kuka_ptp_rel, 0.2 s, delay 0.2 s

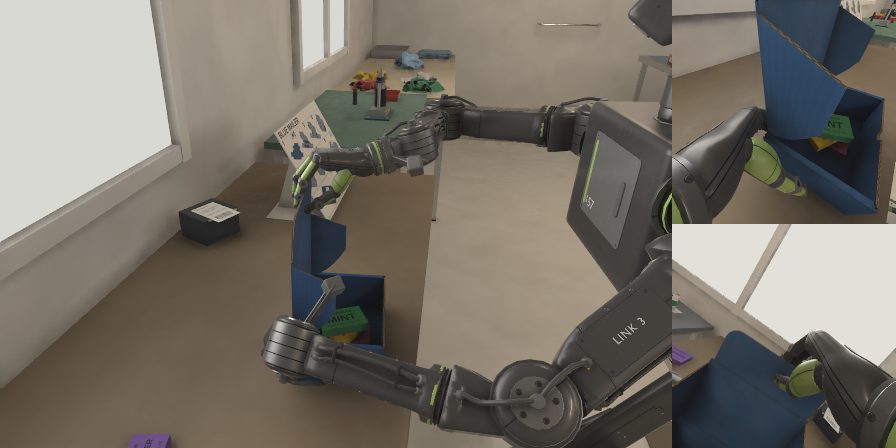R joints 86 29 -84 109 17 -67 83, 594 -4 1088, 58 21 -79, 78 13 61, 4, tips 16 36 124, 21 57 126, 4 51 126, -13 52 122, -28 53 109. L joints 54 27 -46 58 96 -68 -16, 568 108 862, -38 -48 -79, -78 62 0, 96, tips 15 12 123, 21 -106 124, 4 -106 126, -13 -107 122, -28 -105 102. Torso joints 416. Base. Camera 460 771 1435, 9 -89 -44, -99 -10 0

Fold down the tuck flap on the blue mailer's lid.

R: PTP_REL {A1 -6.50, A2 -0.93, A3 -6.09, A4 0.31, A5 -23.31, A6 -5.31, A7 4.17}
R: GRIP(0.0)
R: SET_thumb({thumb_x 1.7, thumb_y 12.8, thumb_z -5.6})
R: SET_index({index_x -0.9, index_y -8.0, index_z -3.0})
R: SET_middle({middle_x 0.5, middle_y -4.2, middle_z -1.9})
R: SET_little({little_x 0.8, little_y -1.1, little_z -0.2})
L: PTP_REL {A1 -0.02, A2 -0.22, A3 -0.01, A4 -0.55, A5 0.04, A6 0.03, A7 -0.41}
SET_torso({t1 1.8})
